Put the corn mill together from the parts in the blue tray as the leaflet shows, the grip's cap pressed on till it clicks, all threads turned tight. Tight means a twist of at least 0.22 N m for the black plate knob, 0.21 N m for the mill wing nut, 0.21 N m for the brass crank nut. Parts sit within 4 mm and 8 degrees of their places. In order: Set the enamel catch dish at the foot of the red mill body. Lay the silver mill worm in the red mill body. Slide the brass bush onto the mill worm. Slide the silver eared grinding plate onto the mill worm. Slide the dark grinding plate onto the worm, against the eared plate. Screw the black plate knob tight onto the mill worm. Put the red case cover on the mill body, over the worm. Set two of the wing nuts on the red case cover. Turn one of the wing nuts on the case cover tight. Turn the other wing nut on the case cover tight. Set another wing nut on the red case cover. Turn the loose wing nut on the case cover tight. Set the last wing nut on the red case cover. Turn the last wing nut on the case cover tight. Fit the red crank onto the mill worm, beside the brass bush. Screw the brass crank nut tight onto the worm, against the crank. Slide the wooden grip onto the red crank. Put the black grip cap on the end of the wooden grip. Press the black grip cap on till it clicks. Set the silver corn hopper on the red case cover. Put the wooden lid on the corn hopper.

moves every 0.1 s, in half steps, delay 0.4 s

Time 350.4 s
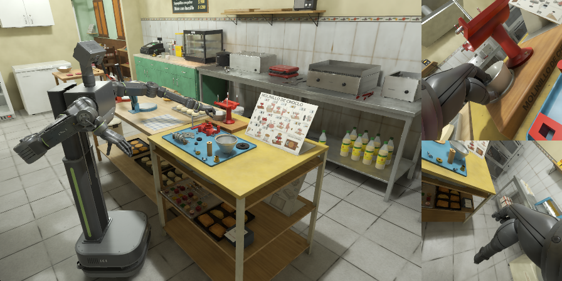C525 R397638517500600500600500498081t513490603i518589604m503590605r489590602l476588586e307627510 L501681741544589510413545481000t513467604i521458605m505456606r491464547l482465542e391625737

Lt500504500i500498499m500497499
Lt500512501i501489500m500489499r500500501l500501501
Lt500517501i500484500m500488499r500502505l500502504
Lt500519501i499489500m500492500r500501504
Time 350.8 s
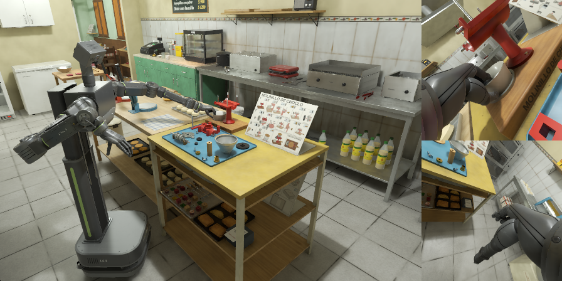C525 R397638517500600500600500498081t513490603i518589604m503590605r489590602l476588586e307627510 L501680741545589510413546481001t513468603i521455605m505453606r491464547l482465542e391625738

Lt499518501i498496500r500502506l501501505
Lt500503501
Lr500501504l501500503
Lt500501501
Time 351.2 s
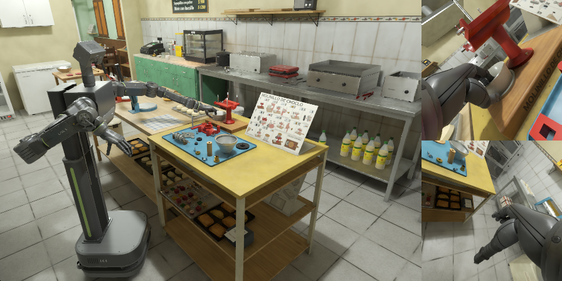C525 R397638517500600500600500498081t513490603i518589604m503590605r489590602l476588586e307627510 L501680741545589510413546481026t513480604i521442605m505442605r491465550l481467545e391625738

hold
Lt499501501l500500501
hold
hold
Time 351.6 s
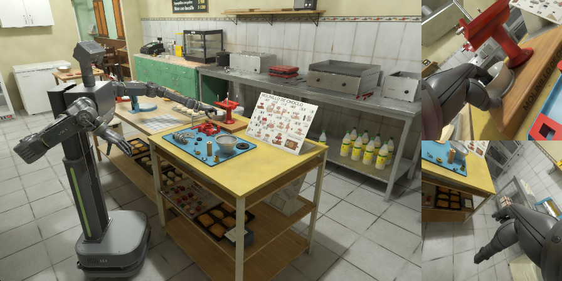C525 R397638517500600500600500498081t513490603i518589604m503590605r489590602l476588586e308627510 L501680741545589510413546481027t513481604i520442605m505441605r491466555l482467549e391625738

hold
L496494501
L494484500
L487464499
L478448498t500499499
L454452496t500498499
L435466503
L444482543
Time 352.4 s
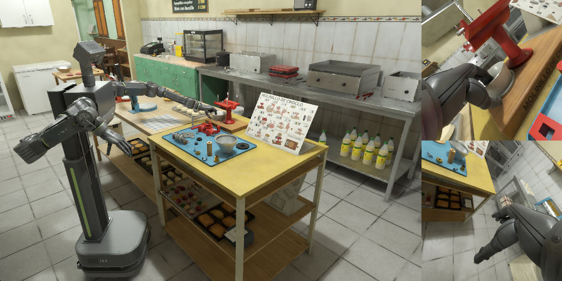C525 R397638517500600500600500498081t513490603i518589604m503590605r489590602l476588586e308627510 L501680741544589510413545481027t512481605i520442605m505441605r491466556l482467550e391624738

L465492586498502501500
L485500613
L495500611
L499498588
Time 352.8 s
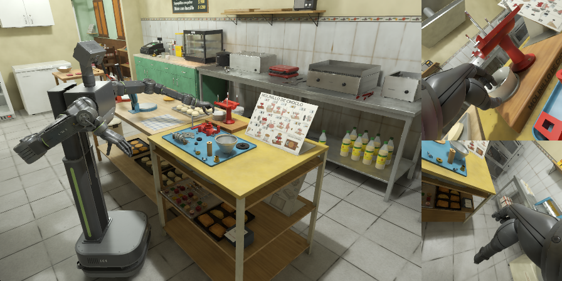C525 R397638517500600500600500498081t513490603i518589604m503590605r489590602l476588586e307627510 L495672740545589510413546481026t512480604i520442605m505441605r491466556l482467550e384620745

L499494560
L498494535
L498496516
hold
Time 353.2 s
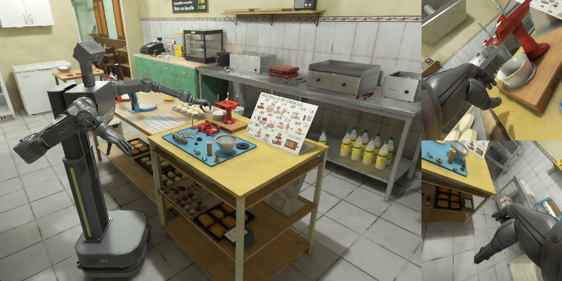C525 R397638517500600500600500498081t513490603i518589604m503590605r489590602l476588586e308627510 L491672758544589509413545482026t512480604i520442605m505441605r491466556l482467550e381618748

hold
hold
hold
Ri501500500r500493501l500499501
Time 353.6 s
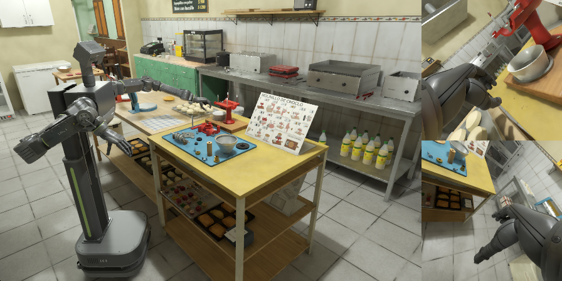C525 R397638517500600500600500498081t513490603i518589604m503590605r489590602l476588586e308627510 L491672764545589509413545482026t512480604i520442605m505441605r491466556l482467550e382617748

Rm501500500r500468497l501483506
Ri502500500m502500500r501447475l505456499
Rr502455458l506447476
Rr501477462l504465460
Rr501496479l501488468
Rr500499494l500500485
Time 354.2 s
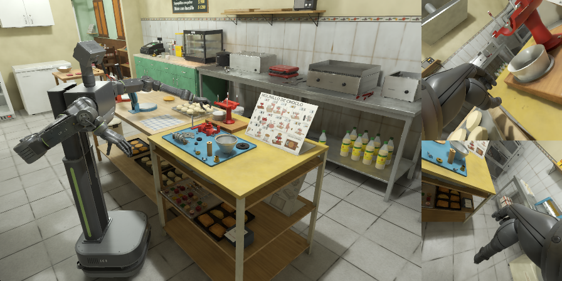C525 R397638517500600500600500498081t513490603i518589604m504590605r489578603l477583588e308627510 L491672764544589509413545482026t512480604i520442605m505441605r491466556l482467550e382617748

Rr500500498l501500498
R498496501r500500498l501500498 L497496499
R498486501e500486500 L497486499e504482499
R498472501e500470500 L498472501e504468499
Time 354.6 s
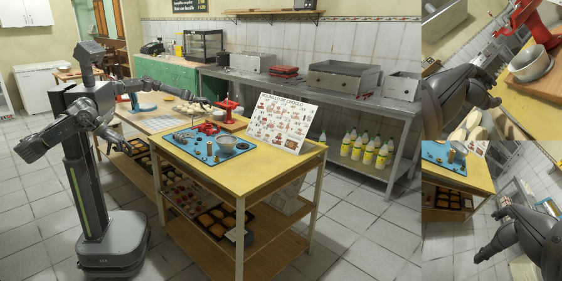C525 R397638517500600500600500498081t513489603i520589604m505590605r491534560l482532554e308627510 L491672764544589509413545482026t512480604i520442605m505441605r491466556l482467550e382617748

R497456499r500500498e500454500 L498454501e504452499
R497442499e504446499 L498440501e502442499
R497432499e506442498 L497432499e500434500
R498432501l500501499e506440498 L497432499e500436500
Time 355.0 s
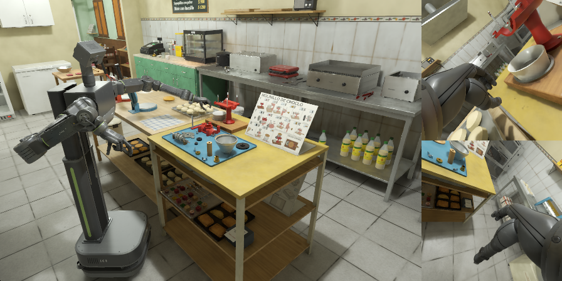C525 R397637517500600500600500498081t513489603i520589604m505590605r491533558l482532551e308627510 L491671764544589509413545482026t512480604i520442605m505441605r491466556l482467550e382616748

R498436501e504438499 L497434499e502436499
R498440501e500440500 L498438501e502440499
R496440500e500440500 L498440501e502440499
R496444500e500442500 L497442499e502444499
